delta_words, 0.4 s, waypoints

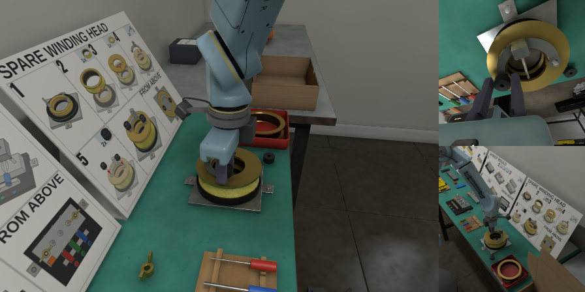R 14 317 411, 0 100 -1, 32 1 95, 31. Camera 1171, 0 56 83, 100 1 0

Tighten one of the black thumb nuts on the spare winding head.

R left 10 ccw 39 open 1
